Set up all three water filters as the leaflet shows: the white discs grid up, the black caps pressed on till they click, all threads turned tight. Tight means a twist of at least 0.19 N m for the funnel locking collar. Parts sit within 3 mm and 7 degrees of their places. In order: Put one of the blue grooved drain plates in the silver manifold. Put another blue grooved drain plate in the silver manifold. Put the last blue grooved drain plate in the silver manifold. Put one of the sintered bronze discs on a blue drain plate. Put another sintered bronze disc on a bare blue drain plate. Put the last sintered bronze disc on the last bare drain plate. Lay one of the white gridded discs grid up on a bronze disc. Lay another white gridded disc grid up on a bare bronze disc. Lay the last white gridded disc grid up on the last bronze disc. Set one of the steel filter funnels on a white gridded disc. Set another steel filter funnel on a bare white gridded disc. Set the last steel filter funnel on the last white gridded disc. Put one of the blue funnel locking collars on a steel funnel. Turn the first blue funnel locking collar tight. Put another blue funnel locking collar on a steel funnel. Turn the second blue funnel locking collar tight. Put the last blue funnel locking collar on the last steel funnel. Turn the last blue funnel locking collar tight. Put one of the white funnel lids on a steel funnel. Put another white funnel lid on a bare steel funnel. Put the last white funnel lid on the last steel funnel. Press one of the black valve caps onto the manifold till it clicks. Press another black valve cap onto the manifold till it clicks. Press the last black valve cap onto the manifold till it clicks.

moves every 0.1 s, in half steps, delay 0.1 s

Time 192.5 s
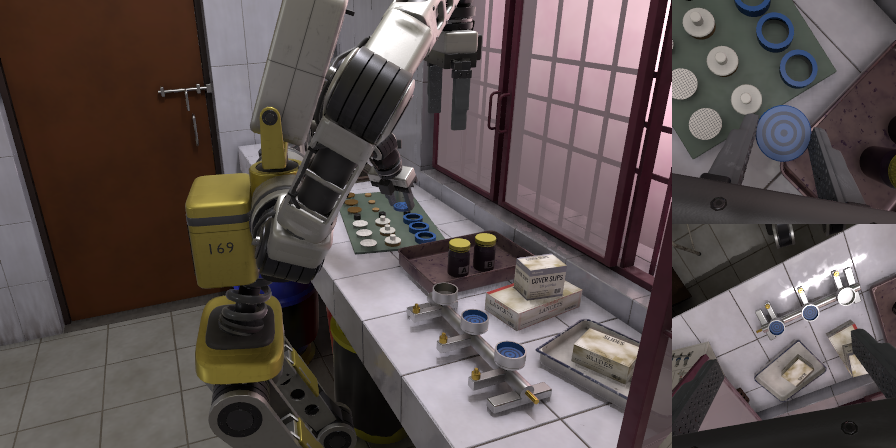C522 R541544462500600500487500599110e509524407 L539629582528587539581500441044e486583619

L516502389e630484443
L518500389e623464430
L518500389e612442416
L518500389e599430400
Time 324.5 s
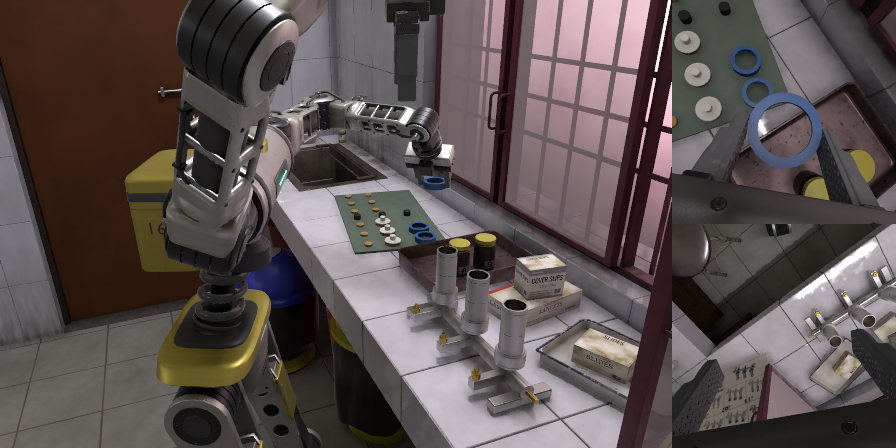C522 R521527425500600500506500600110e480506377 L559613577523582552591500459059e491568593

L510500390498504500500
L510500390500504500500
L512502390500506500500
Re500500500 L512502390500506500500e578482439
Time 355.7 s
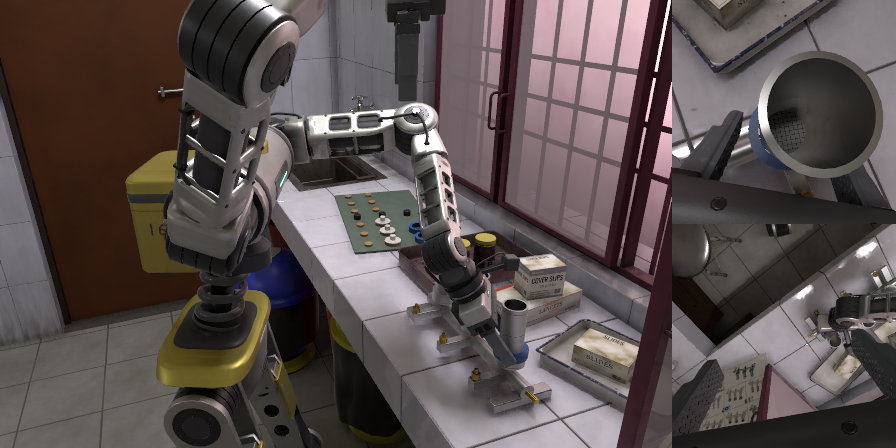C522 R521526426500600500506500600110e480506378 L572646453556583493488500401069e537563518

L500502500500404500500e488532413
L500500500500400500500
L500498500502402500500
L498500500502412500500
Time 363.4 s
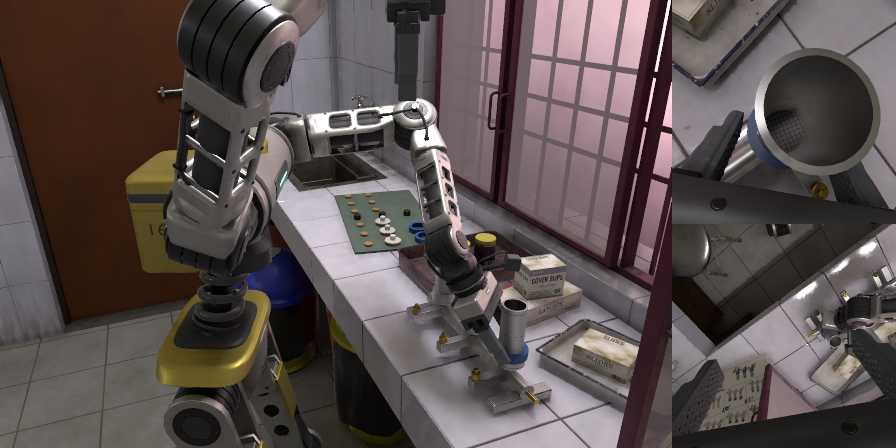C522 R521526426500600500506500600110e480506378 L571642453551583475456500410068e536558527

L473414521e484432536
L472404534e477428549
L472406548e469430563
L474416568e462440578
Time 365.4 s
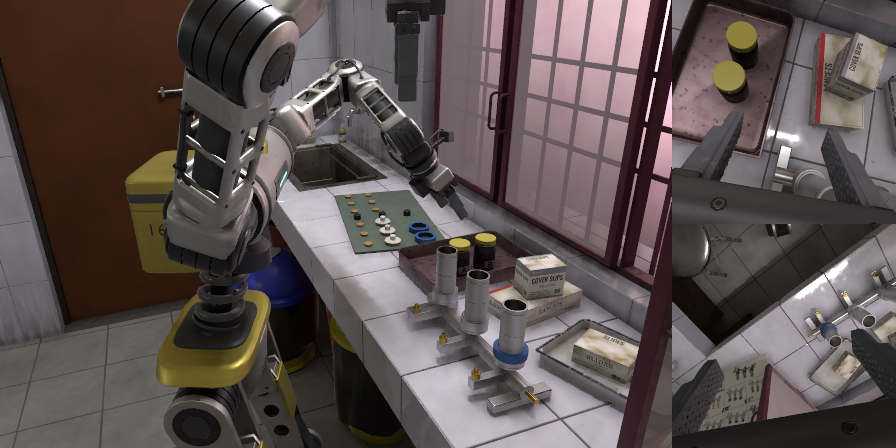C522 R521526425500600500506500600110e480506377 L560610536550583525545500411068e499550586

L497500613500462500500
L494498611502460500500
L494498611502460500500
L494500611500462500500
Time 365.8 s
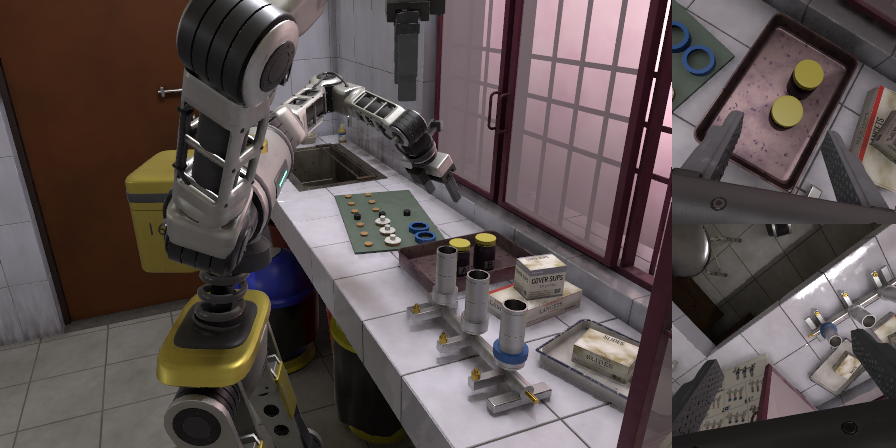C522 R521526426500600500506500600110e480506377 L558610560541583539569500427068e487557593

L494500611500462500500
L494500611502460500500
L494500609502460500500
L492500609500462500500
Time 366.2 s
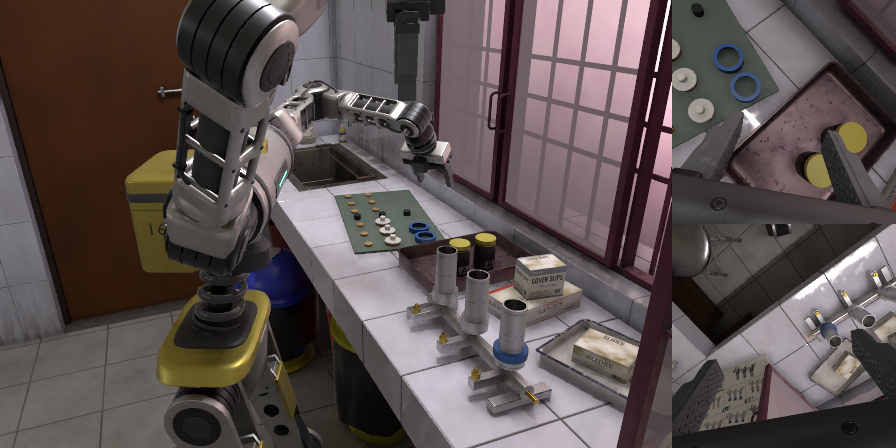C522 R521526426500600500506500600110e480506377 L557610584528583549587500450068e480562596

L492500607500462500500
L493500603502462500500
L493502595502462500500
L494506576500460500500
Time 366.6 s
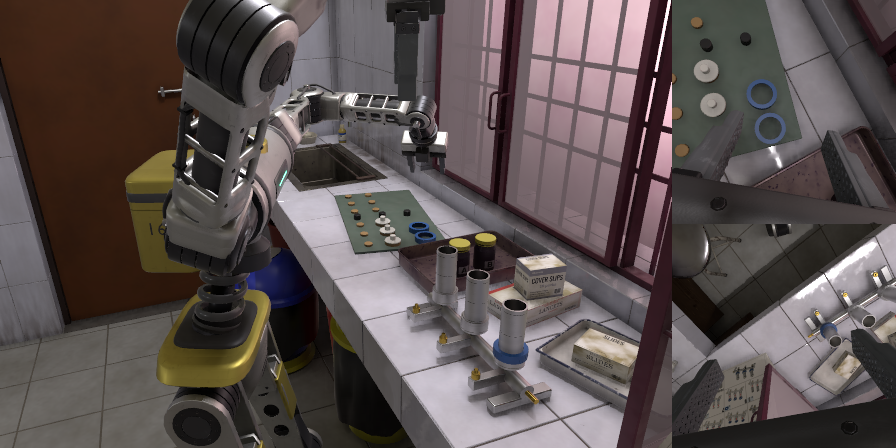C522 R521526426500600500506500600110e480506377 L555610606513583555597500476068e479563596

L495518560500462500500
L498544555502478500500
L499574557502492500500
L500596541
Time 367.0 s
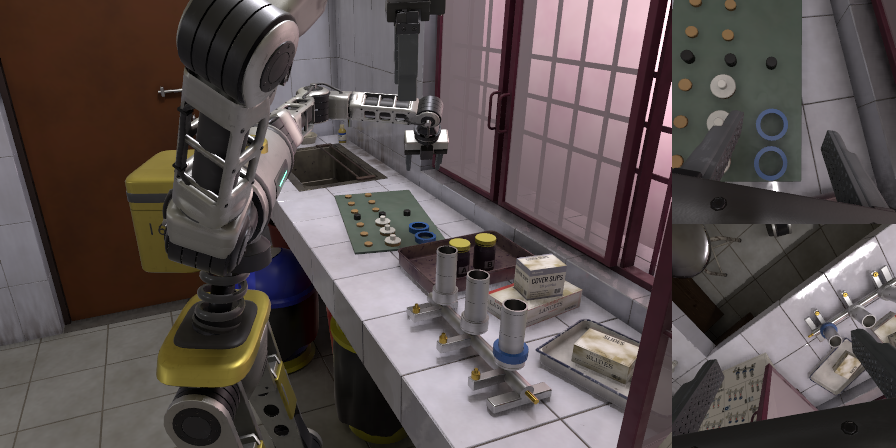C522 R521526425500600500506500600110e480506377 L554617620501583556600500498068e482564596

L499606518
L500608502
L500602498
L502582498
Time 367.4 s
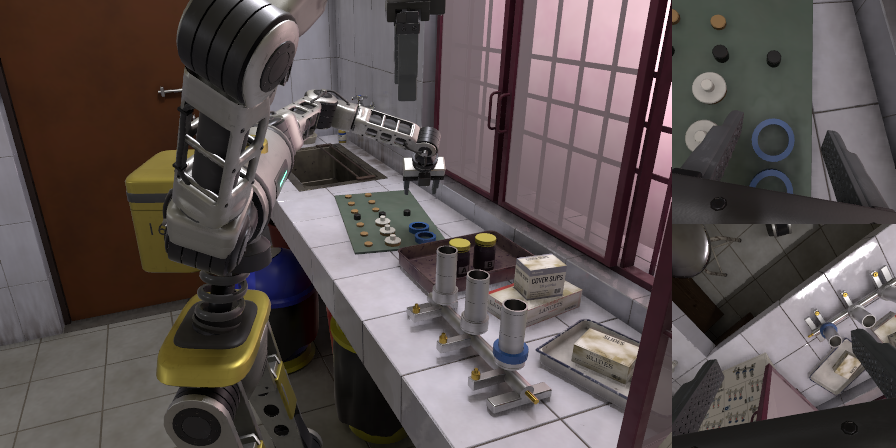C522 R521526425500600500506500600110e480506377 L554642624501582557600500498068e488567594

L500556500
L500528498
hold
hold
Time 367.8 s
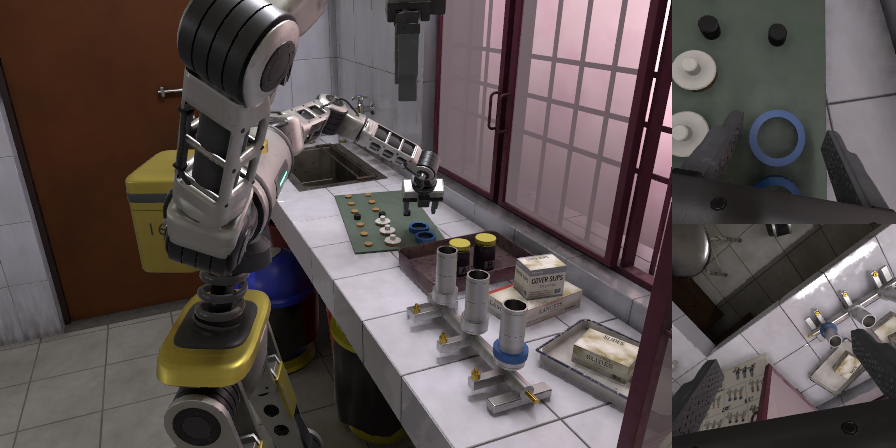C522 R521526426500600500506500600110e480506377 L554650624501582557600500498068e491569593

hold
L500514500
L500528498e505514495
L499544496e513522493
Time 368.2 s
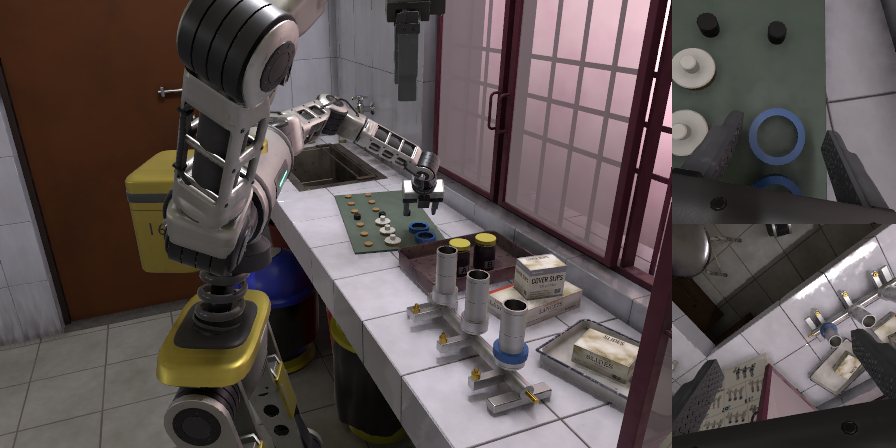C522 R521526426500600500506500600110e480506377 L554651624501582557600500498068e491570592

L499550496
L500544498
L500530500
L498516500
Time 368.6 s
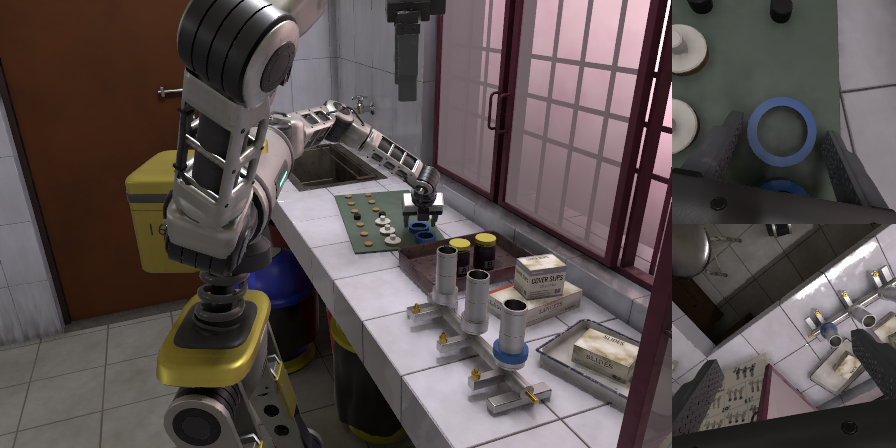C522 R521526426500600500506500600110e480506378 L554661623501582557600500498068e495574591

hold
hold
L500500500500500500480
hold
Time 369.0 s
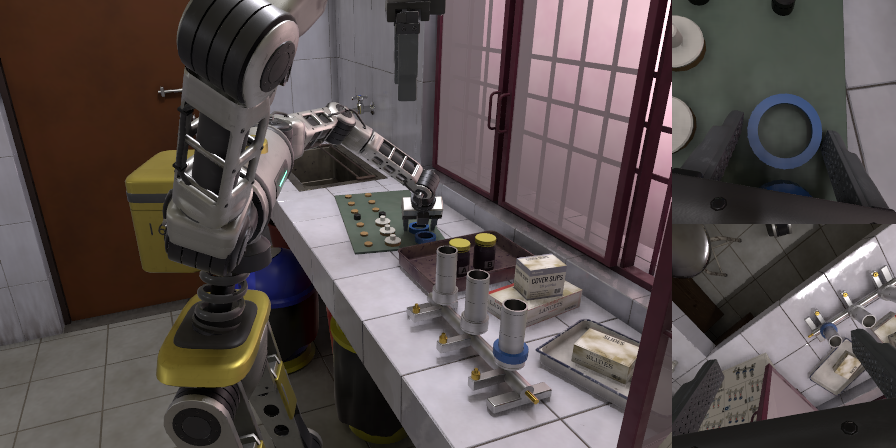C522 R521526426500600500506500600110e480506378 L554662623501582557600500498063e495574591

hold
hold
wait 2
L502480500
L502456500
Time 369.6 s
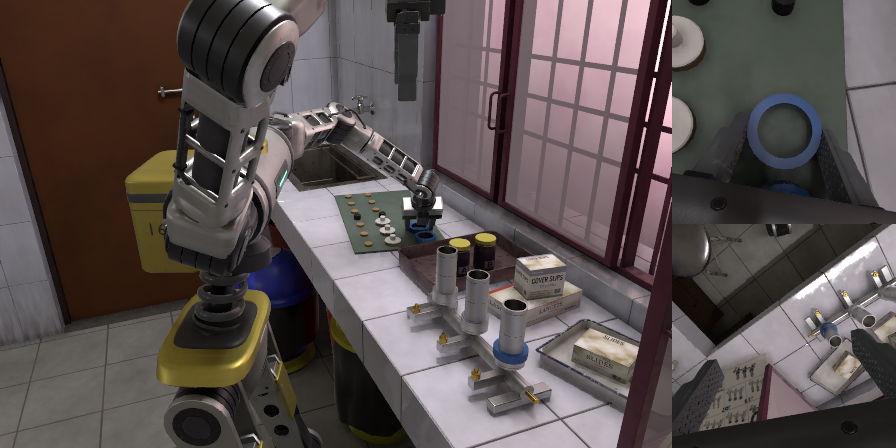C522 R521526426500600500506500600110e480506378 L554662623501582557600500498058e494573591

L500428500
L498408498
L501394494
L502392487
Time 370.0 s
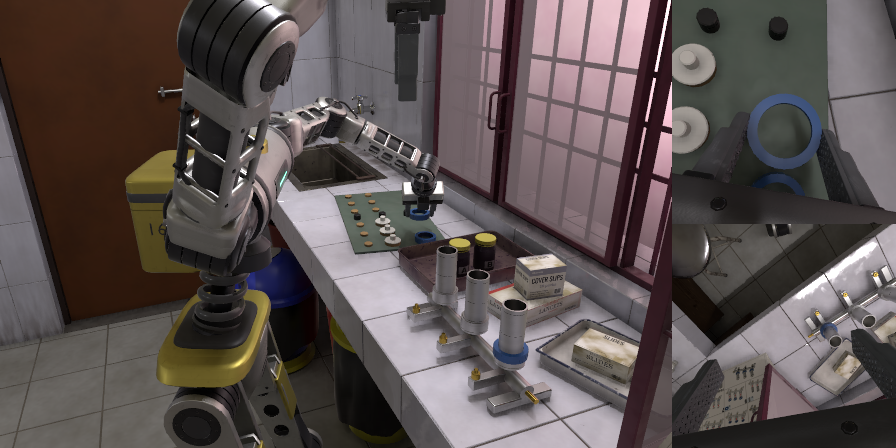C522 R521526426500600500506500600110e480506378 L554645623502583556600499498058e487569594

L502398467
L501410443500502502500
L503430418500508502500
L506454401500514502500
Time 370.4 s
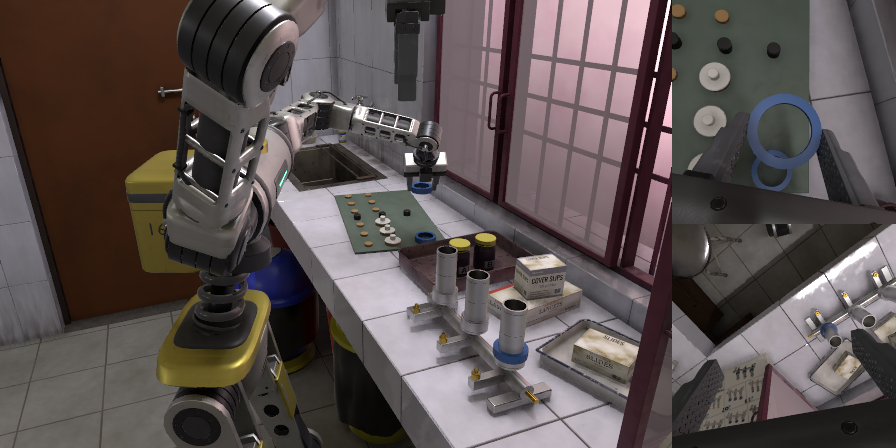C522 R521526426500600500506500600110e480506378 L554624614502582557600500496058e483566595

L508476391500514500500e522484490
L507488387500512500500
L507492387500512500500
L507496385498512502500
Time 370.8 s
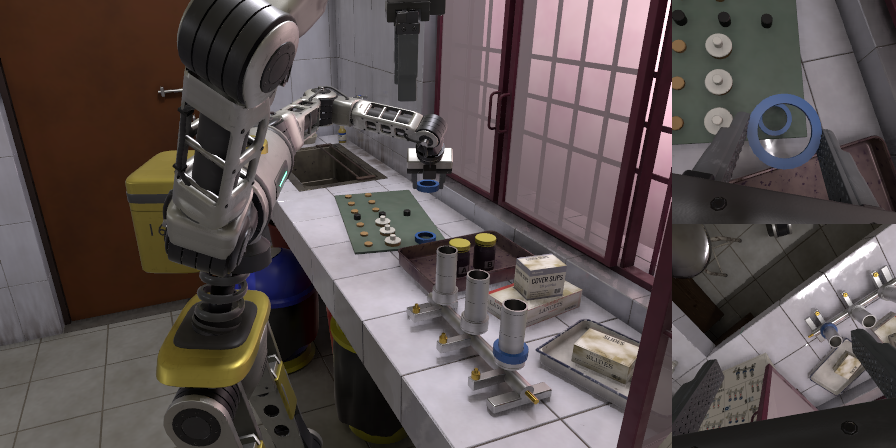C522 R521526426500600500506500600110e480506378 L556619591508582557599499486058e490563593

L507496385498510502500
L507496385498510500500
L507494385500512500500
L505494387500512500500e568484453
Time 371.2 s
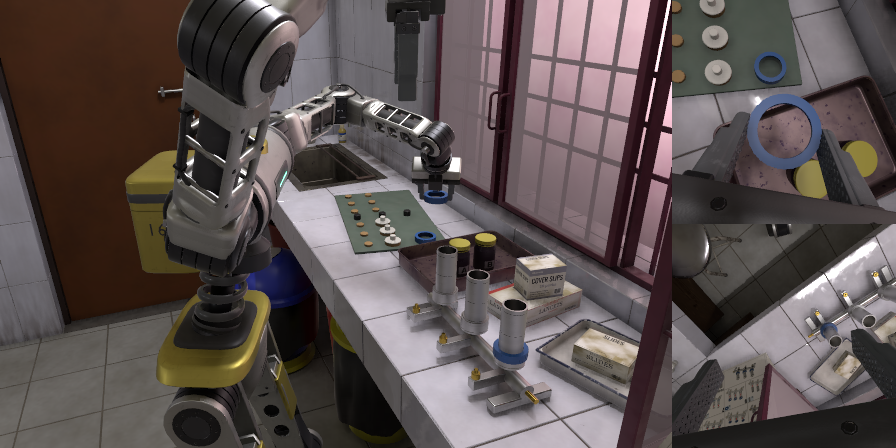C522 R521526426500600500506500600110e480506378 L557618567513582555598500478058e503561586

L507494387500512500500e571484444
L507494387498512500500e568486438
L505496387498512500500e566478429
L507494387498512500500e562464419
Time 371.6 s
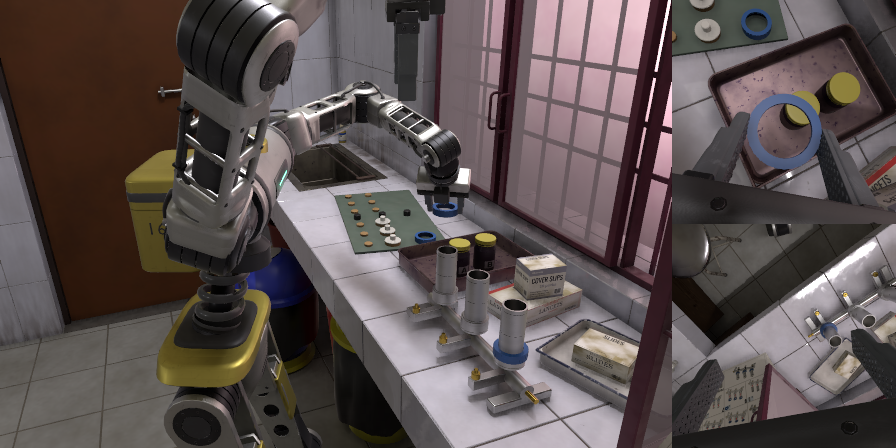C522 R521527425500600500506500600110e480506378 L559617542517582554595500470058e518557573

L507492387500510500500e558458410
L505492387500510500500e551466405
L507494385500512500500e542466400
L507494387498512500500e534472400
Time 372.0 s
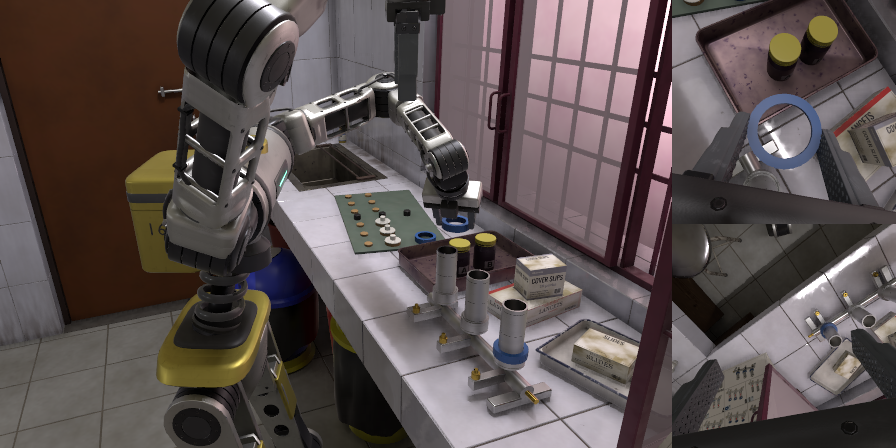C522 R521526426500600500506500600110e480506378 L560615518521582553593500462058e529549552

L507494387498512500500
L505494387500514500500
L506502391500514500500
L505510399498512500500
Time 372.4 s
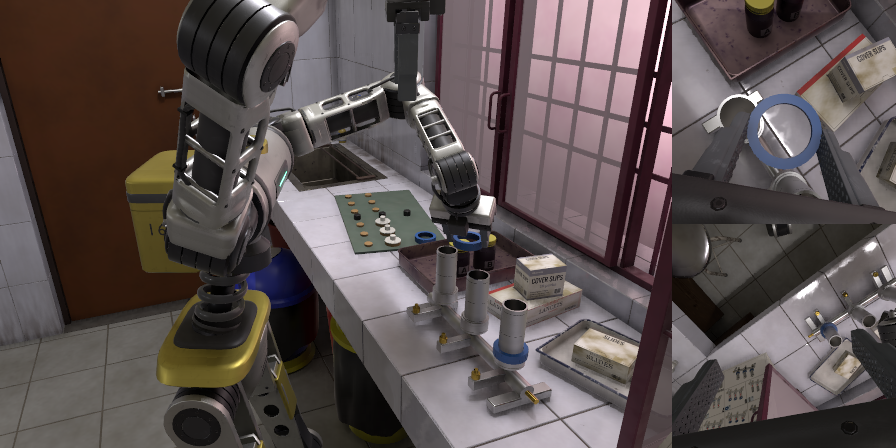C522 R521526426500600500506500600110e480506378 L562614494526582551589500454058e534549531

L503520428
L502526457
L503520483
L501506496
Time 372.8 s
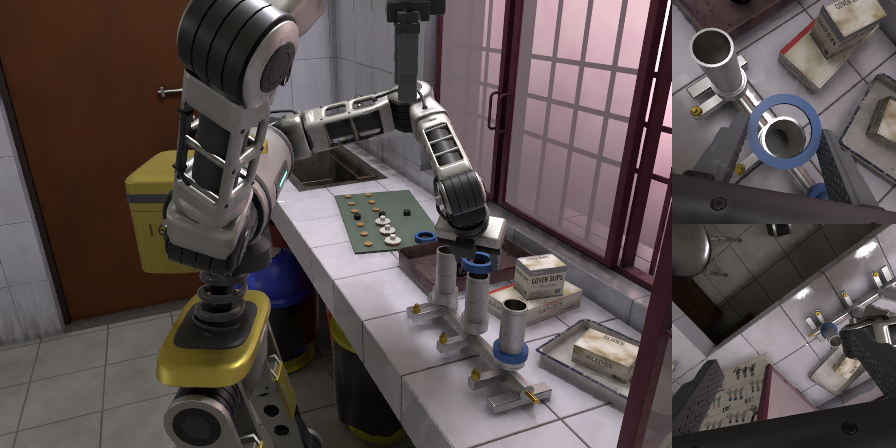C522 R521526426500600500506500600110e480506378 L562618480528583549587500450058e536552521

hold
hold
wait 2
L500502500504500497500
L500506498507500495500
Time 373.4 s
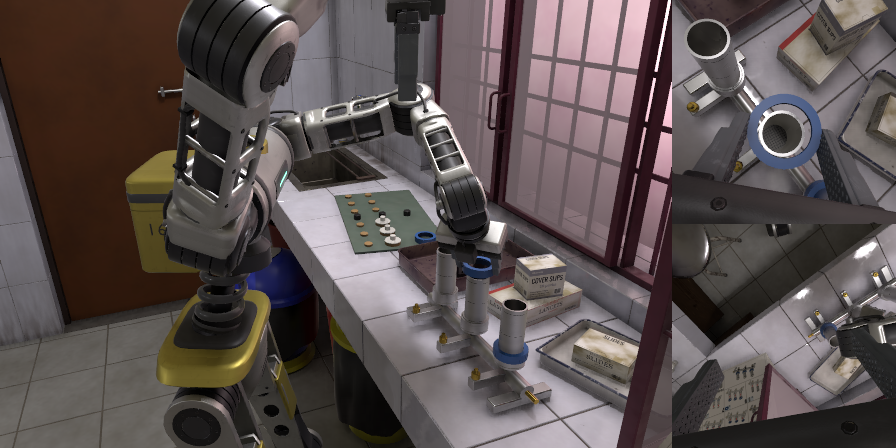C522 R521526426500600500506500600110e480506378 L563618480528583549587500450058e536552521

L499508496509500494500
L499510496509500494500e497496474
L500510498509500494500e495488472
L500508500509502496500e495490474
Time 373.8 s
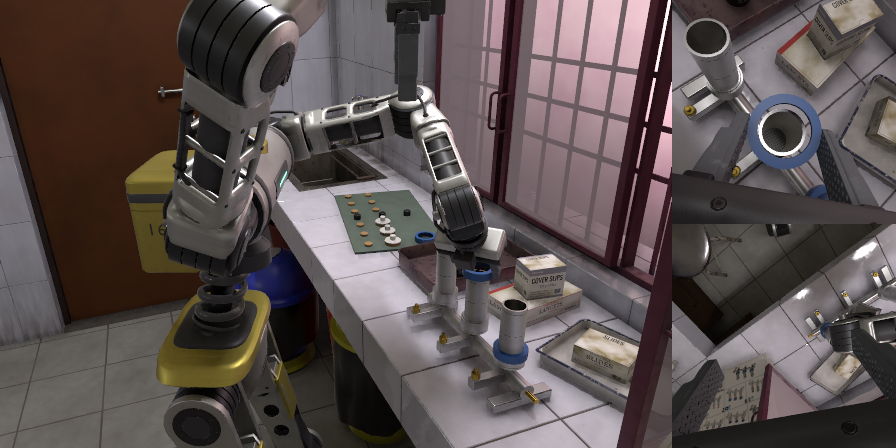C522 R521526426500600500506500600110e480506378 L562620479531578554587500450058e535552516

L500508502507500497500e497496482
L500512500
L500512500500500500500
L500508500
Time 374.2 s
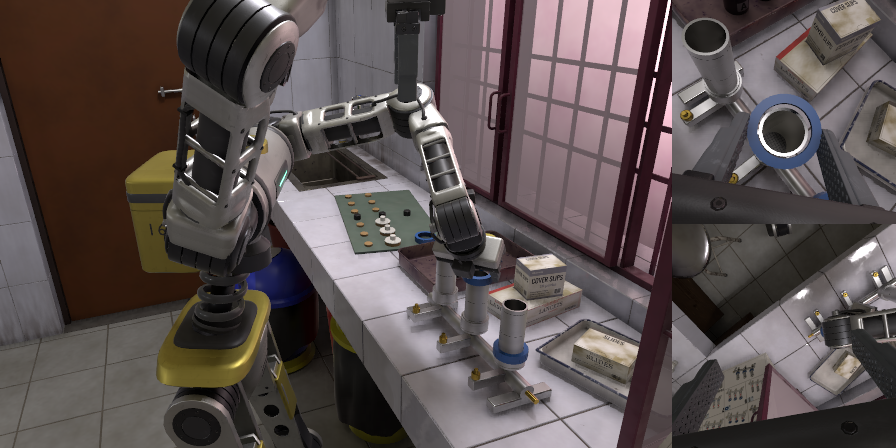C522 R521526426500600500506500600110e480506378 L562623480533575557587500450058e535552513

L500504502
L503504504
L503504504498500500500
L500506502496500503500
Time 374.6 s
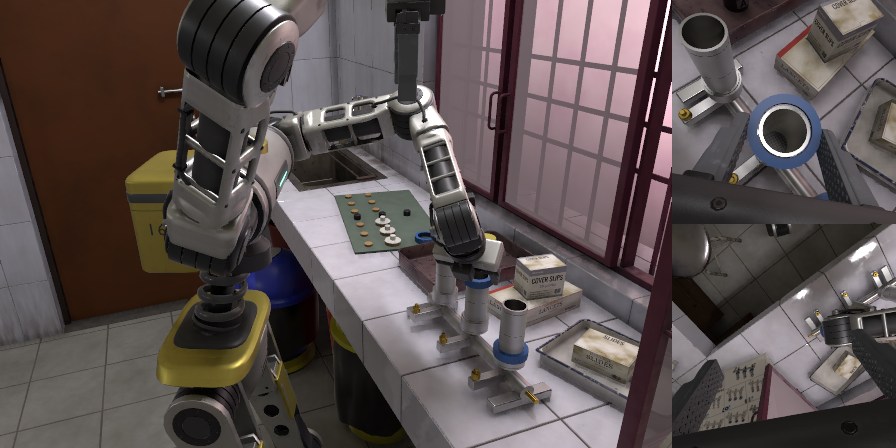C522 R521526426500600500506500600110e480506378 L563624480533575557587500450058e535552514

L500508500493500503500
L500508500491500506500
L500506500
L500502498496500503500
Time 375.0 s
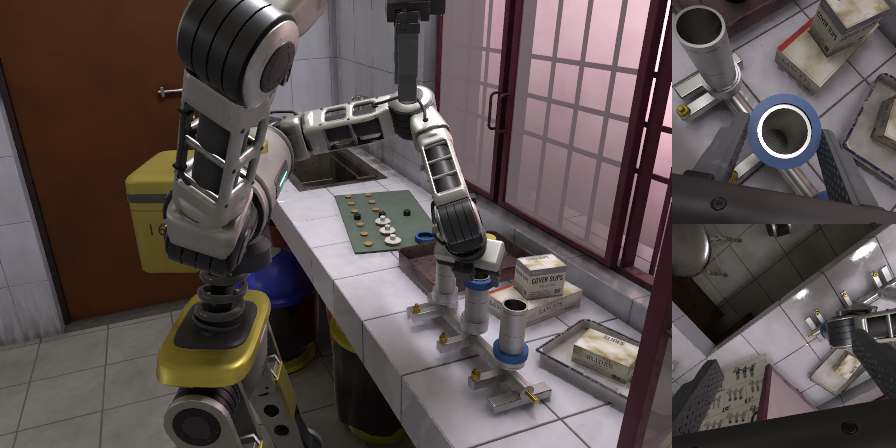C522 R521526426500600500506500600110e480506378 L563625480531579553587500450058e535553516

hold
L500500500500500500500
hold
L500504500498500500500
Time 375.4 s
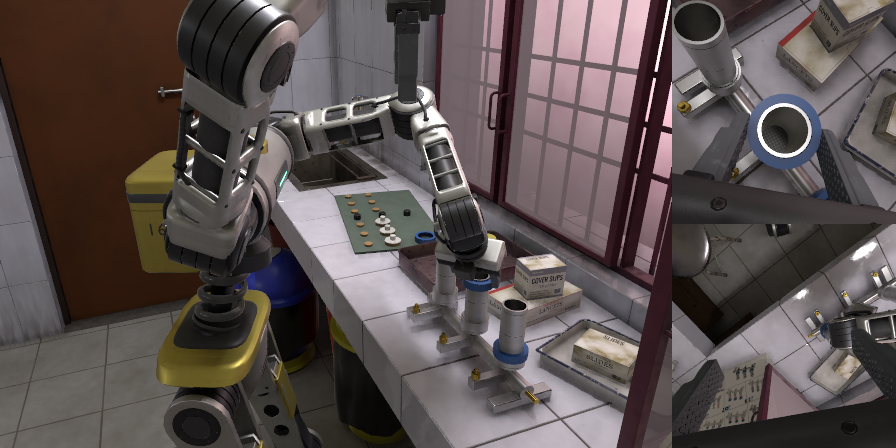C522 R521526426500600500506500600110e480506378 L563625480530580552587500450058e535553517

L498508500494500503500
L498524500493500503500
L500548500494500503500
L500566500
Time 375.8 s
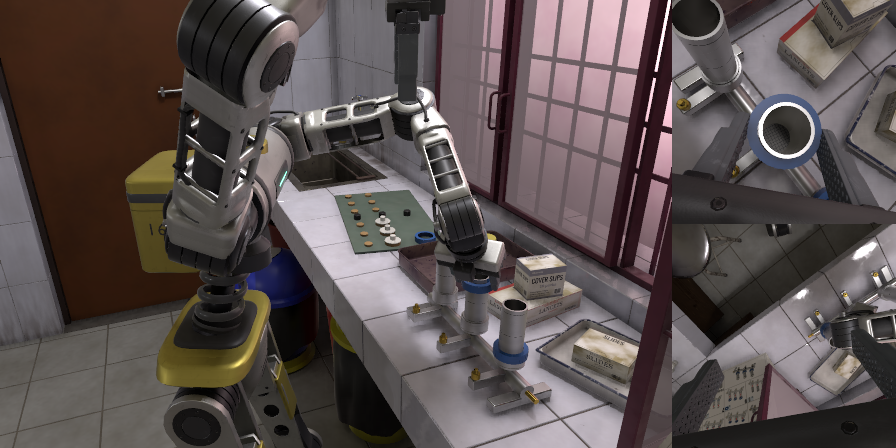C522 R521526426500600500506500600110e480506378 L562629480529582549587500450058e536556518

L500572498
L500562498
L500544498
L500524500
